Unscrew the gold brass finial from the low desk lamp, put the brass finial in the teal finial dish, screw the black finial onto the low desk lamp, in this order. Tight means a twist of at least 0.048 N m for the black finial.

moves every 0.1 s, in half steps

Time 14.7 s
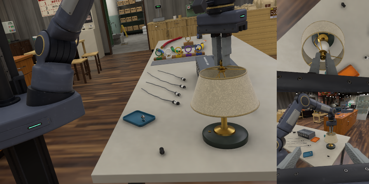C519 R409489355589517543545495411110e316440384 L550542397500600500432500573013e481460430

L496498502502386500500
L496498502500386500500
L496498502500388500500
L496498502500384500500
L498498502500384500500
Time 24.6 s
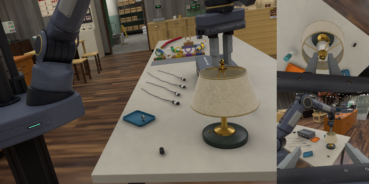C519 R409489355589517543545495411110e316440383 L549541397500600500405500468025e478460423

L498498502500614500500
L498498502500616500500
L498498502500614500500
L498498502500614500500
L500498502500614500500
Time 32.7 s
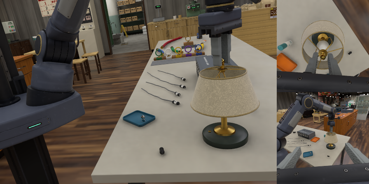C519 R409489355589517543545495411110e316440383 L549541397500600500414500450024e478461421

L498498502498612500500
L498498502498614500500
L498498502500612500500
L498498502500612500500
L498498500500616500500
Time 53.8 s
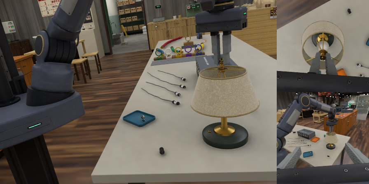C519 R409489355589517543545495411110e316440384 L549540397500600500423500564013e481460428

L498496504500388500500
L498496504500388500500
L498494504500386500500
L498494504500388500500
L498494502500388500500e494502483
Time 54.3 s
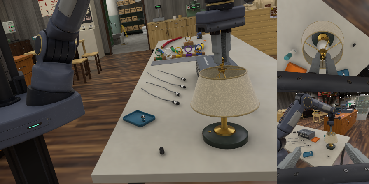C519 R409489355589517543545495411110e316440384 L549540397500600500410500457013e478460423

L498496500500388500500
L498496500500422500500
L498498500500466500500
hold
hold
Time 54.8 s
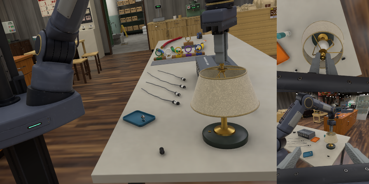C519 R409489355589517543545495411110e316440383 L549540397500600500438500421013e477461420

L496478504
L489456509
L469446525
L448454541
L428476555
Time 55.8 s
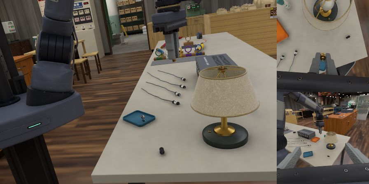C519 R409489355589517543545495411110e316440383 L520538420500600500438500421013e457441444

L424554561
L424558559
L426560557
L428564557
L433568554
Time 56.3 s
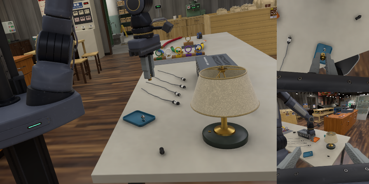C519 R409489355589517543545495411110e316440383 L501555435500600500438500421013e453439459

L435572552
L439578550
L443582545
L452584538
L463580531
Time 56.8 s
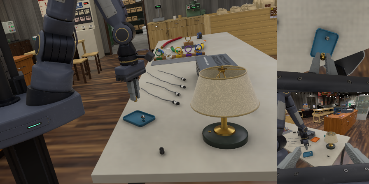C519 R409489355589517543545495411110e316440383 L486577447500600501438500421013e461442449

L476570522
L487554513
L493530505
hold
hold
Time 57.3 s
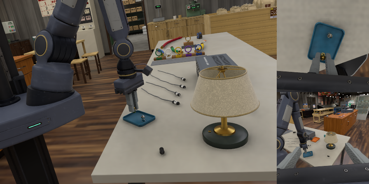C519 R409489355589517543545495411110e316440383 L483587449500600500438500421013e475450448

hold
L500510502
L500520502
L500524500
L500518500
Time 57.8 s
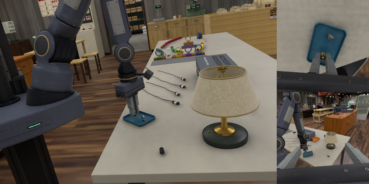C519 R409489355589517543545495411110e316440383 L484590449500600500438500421013e478453448

L498514500
L498508502
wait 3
L498502502500500500517
hold
hold
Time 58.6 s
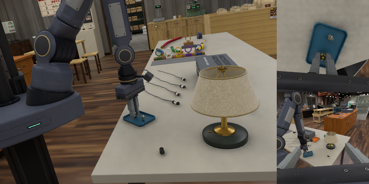C519 R409489355589517543545495411110e316440383 L484592449500600500438500421013e481455448

hold
hold
hold
L500494500
L500472500
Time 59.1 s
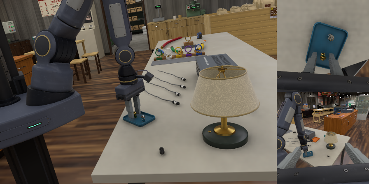C519 R409489355589517543545495411110e316440383 L484592449500600500438500421030e481455448

L500450496500502500500
L502442484504510500500
L504448474508516501500
L509452467510520501500
L513458453512524501500
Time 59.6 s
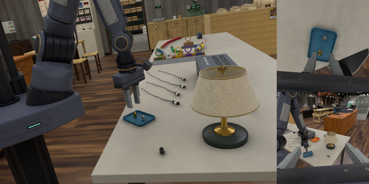C519 R409489355589517543545495411110e316440383 L485579444500600505431503428030e464445440

L519460429514528501503
L522466414516532504500e456500431
L523474408516534504500e470510433
L525484408516534506500e483520430
L525492404516534506503e491528425
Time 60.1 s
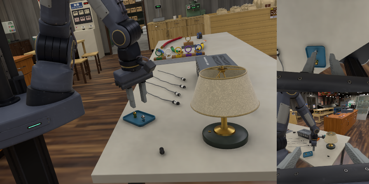C519 R409489355589517543545495411110e316440383 L491571422500598519413509452033e454446422

L525500404515532508500
L525506406515532508500
L527516410515532510500
L527524408515532510500
L526536420513530511500
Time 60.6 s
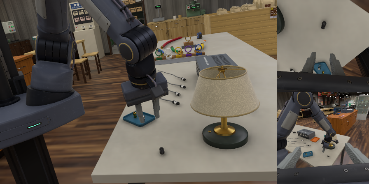C519 R409489355589517543544495411110e316440383 L498574397500594534402507481034e455458402

L522546434513528511500
L516550457511522509500
L510548481507518507500
L504534496504510504500
L502518500
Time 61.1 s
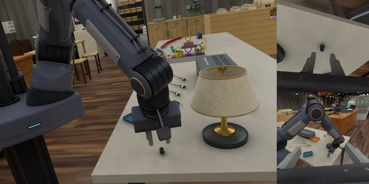C519 R409489355589517543545495411110e316440384 L502586387500591542400500500034e460473391

hold
hold
hold
L500512504500500500496
L501524506500500500490
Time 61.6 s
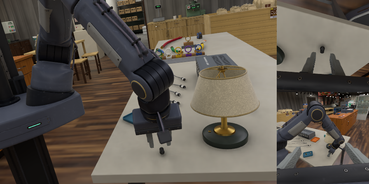C519 R409489355589517543545495411110e316440383 L502588387500591542400500500034e461475390

L501528508
L501524506500500500488
L499518506
L502514504
hold
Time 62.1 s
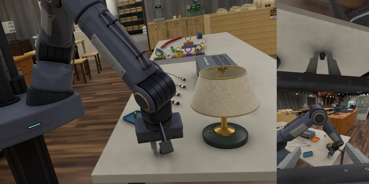C519 R409489355589517543545495411110e316440383 L503594388499590543400500500022e462479388

hold
L498500500498500500478
hold
L498500502500500500500
hold
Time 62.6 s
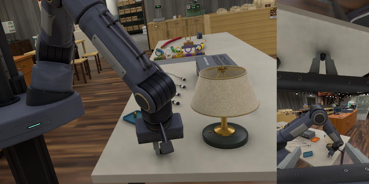C519 R409489355589517543545495411110e316440383 L503594388500591542400500500012e462479388

hold
hold
L496478498496500500500
L494454495490500499500
L497434494478500498500
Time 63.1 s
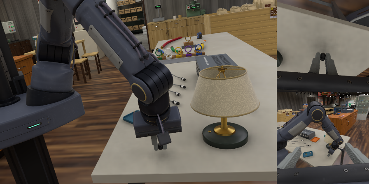C519 R409489355589516543545495411110e316440383 L502588387500593538400500500012e461474390

L497426494468498497500
L500426496462498496500e501414589
L504424498460498496500e504420601
L512424503462498496500
L518424506462498496500
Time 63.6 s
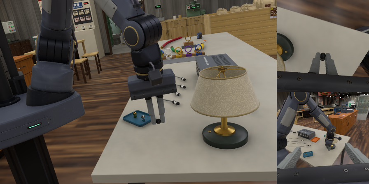C519 R409489355589516543545495411110e316440383 L504568386504600504400504497012e461453414

L523430508462498496500
L529430509462498498500
L537432512462498498500
L543436512460498498500
L549440513460498498500
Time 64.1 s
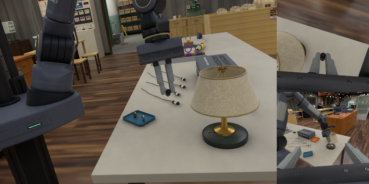C519 R409489355589517543545495411110e316440383 L513551389506595469400504494012e462444441

L551444513462498498500
L555448515462498498500
L559450516462498498500
L563454516460498498500
L565460516460500498500
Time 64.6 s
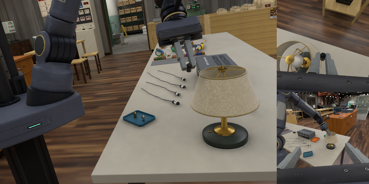C519 R409489355589517543545495411110e316440383 L529538392508578438400503491012e466445452

L569466517460500498500
L569474517462498498500
L571486517460498498500
L565500516462500498500
L545516512470500499500
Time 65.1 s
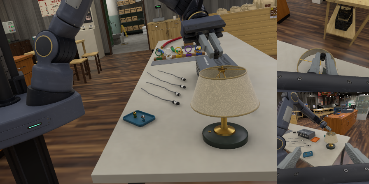C519 R409489355589517543545495411110e316440383 L547535396509553416400501490012e479454453

L524524506480498500500
L508518503490498499500
L500508500496500500500
hold
L498502502
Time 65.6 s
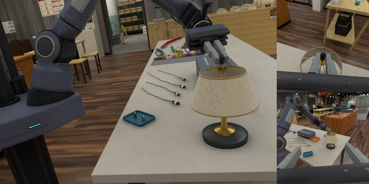C519 R409489355589517543545495411110e316440383 L549538397509547412401500490012e485459453

L498500502
hold
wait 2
L498498500
L498500498
L498504498
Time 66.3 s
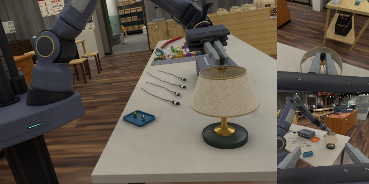C519 R409489355589517543545495411110e316440383 L549539396509547412401500490012e485460453

L498504500
L498502502
L498502502
L498502500
L498502500500502500500
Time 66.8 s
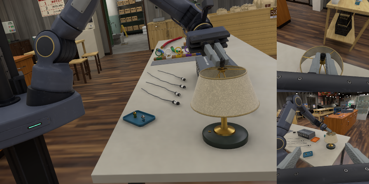C519 R409489355589517543545495411110e316440383 L549540396509547412401500490012e486460453

L498500500500516500500
L496500500500530500500
L496500500500538500500
L496500500500538500500
L498500500500540500500
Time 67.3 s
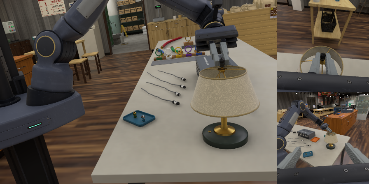C519 R409489355589517543545495411110e316440383 L549540396483547413402499519012e493468451

L498500500500538498500
L498500500500538498500
L498500500500534500500
L498500500500522500500
hold
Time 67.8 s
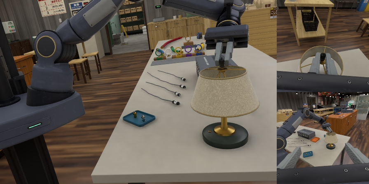C519 R409489355589517543545495411110e316440383 L549540396460547421411499545012e501482448

hold
L498500500500500498512
hold
hold
hold
hold
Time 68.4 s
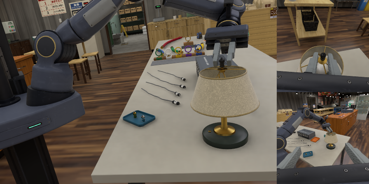C519 R409489355589517543545495411110e316440383 L549541396460547421411500545024e501482448

hold
L496496502502500500500
L498496502514496497500
L498498502529494495500
L498496502537492494500
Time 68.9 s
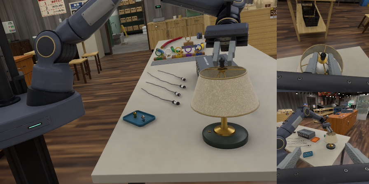C519 R409489355589517543545495411110e316440383 L549540396462556426410497543024e499478446

L498498502539490494500
L498498502539490492500
L496498502537490492500
L498496502537490492500
L498498502537488492500
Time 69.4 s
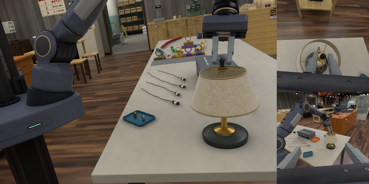C519 R409489355589517543545495411110e316440383 L549541397473580446406489532024e492468439

L498498502537488490500
L498498502535488489500
L498498502535486487500
L498496502535486487500
L498496502535486487500
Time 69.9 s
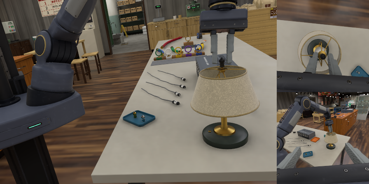C519 R409489355589517543545495411110e316440383 L549540397487595474402491517024e484462430

L498498502534486485500
L498498500534486483500
L498498502532486485500
L498498502521492490500
hold
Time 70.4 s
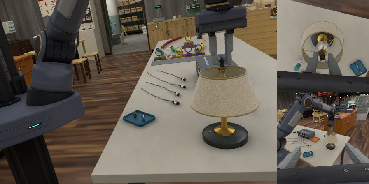C519 R409489355589517543545495411110e316440383 L549540397500600500400500504024e477460421

hold
L500498502500500500476
hold
hold
hold
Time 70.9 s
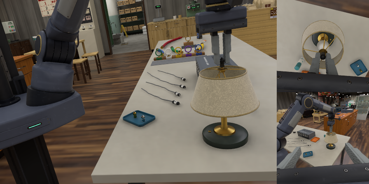C519 R409489355589517543545495411110e316440384 L549540397500600500400500504013e477461421

L498500500498508500500
L498500500500544502500
L498500500500586502500
L498500500500606500500
L496500500500612500500
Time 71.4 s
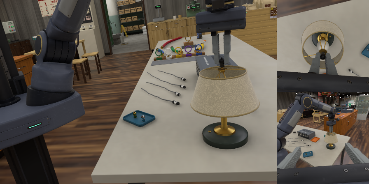C519 R409489355589517543545495411110e316440383 L550540397500600500415500553012e479460424

L496500502500610500500
L496500502500610502500
L496500502500612502500
L496500502500610502500
L496500502500610500500
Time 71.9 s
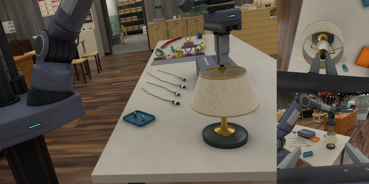C519 R409489355589517543545495411110e316440383 L550540397500600500500500600012e481460429

L496500504500610500500
L496500504500612500500
L496500504502612502500
L496500504502610502500
L496500504500610500500
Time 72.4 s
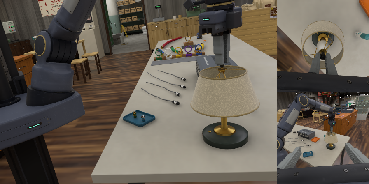C519 R409489355589517543545495411110e316440384 L550540397500600500580500560012e483461434

L495500506500610500500
L497500506502610500500
L497500506502610500500
L497500506500608500500
L497500506500610500500
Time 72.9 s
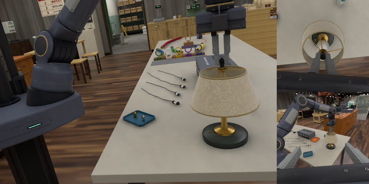C519 R409489355589517543545495411110e316440384 L549540397500600500590500455012e486462438

L499500506502612500500
L500500504502612500500
L500500504500610500500
L500500504500612500500
L500500504500604498500
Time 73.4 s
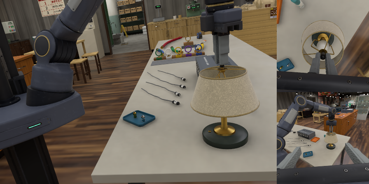C519 R409489355589517543545495411110e316440384 L549540397500600500509500400012e488463442

L500500504500566498500
hold
L500500502500504500500
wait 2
L500500502500498500512
hold
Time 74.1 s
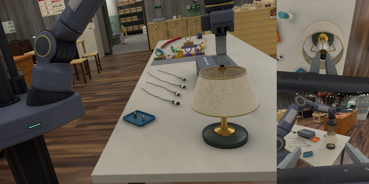C519 R409489355589517543545495411110e316440383 L549540397500600500480500402012e488464443

hold
hold
hold
hold
L498498502500494500500
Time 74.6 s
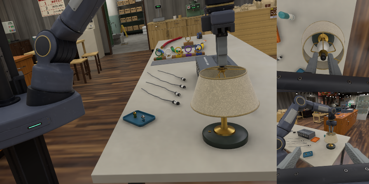C519 R409489355589517543545495411110e316440383 L549541397500600500481500402024e489464443

L498498502500456500500
L498498500500412500500
L496496500500390500500
L496496500500390500500
L498498500500390498500
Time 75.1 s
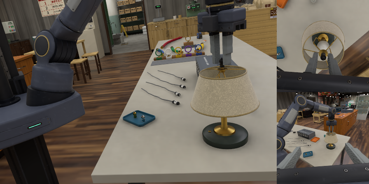C519 R409489355589517543545495411110e316440383 L549541397500600500559500419024e487463441

L498498502500386498500
L498498502500390500500
L498498502500390500500
L498498500500390500500
L498498500500386500500
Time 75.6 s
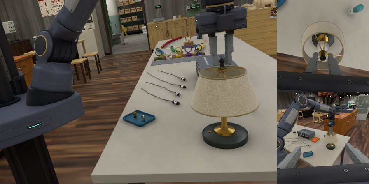C519 R409489355589517543545495411110e316440383 L549541397500600500600500509024e485461436

L498498502500388500500
L498498502500388500500
L498498500500388500500
L498498500500388500500
L498498502500388500500
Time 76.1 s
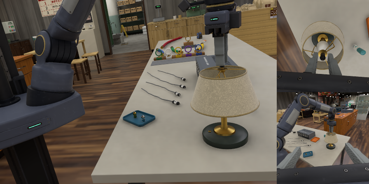C519 R409489355589517543545495411110e316440383 L549541397500600500544500590024e482460432

L498498502500390500500
L498498502500388500500
L498498502500388500500
L498498502500390498500
L498498502500388498500
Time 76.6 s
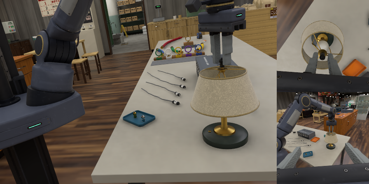C519 R409489355589517543545495411110e316440384 L549541397500600500446500584024e480460427

L498498500500386500500e489502471
L498498500500388500500
L498498502500390500500
L498500502500386500500
L498498502498386500500
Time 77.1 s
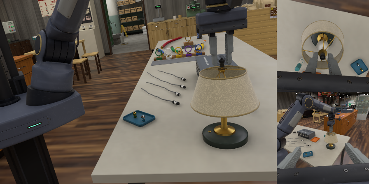C519 R409489355589517543545495411110e316440383 L549541397499600500400499497024e478461420

L498498502500390498500
L498498502500388498500
L498498500500394500500
L500498500500434500500
L500498502500474500500
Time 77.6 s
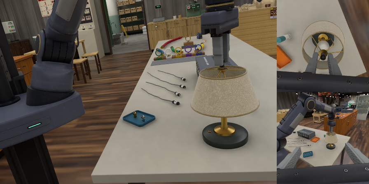C519 R409489355589517543545495411110e316440383 L549541397500600500433500426024e476462415

L498498502
L498498502500500500476
hold
hold
hold
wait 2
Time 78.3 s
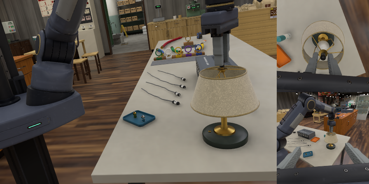C519 R409489355589517543545495411110e316440383 L549541397500600500433500425024e476462415

hold
L498498502
L498498502500508500500
L498498502500546500500
L498498502500588500500
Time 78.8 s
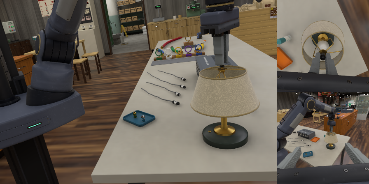C519 R409489355589517543545495411110e316440383 L549541397500600500424500435012e476462416

L498498502500610500500
L498498502500614500500
L498498502500614500500
L498498502500614500500
L498498502500614500500
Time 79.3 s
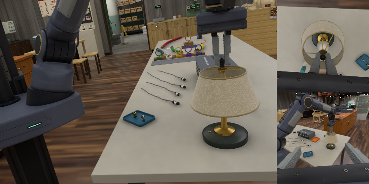C519 R409489355589517543545495411110e316440383 L549541397500600500405500531012e478460422

L498498502500614502500
L498498502500612502500
L498498502500614500500
L498498502500612500500
L498498502500614500500
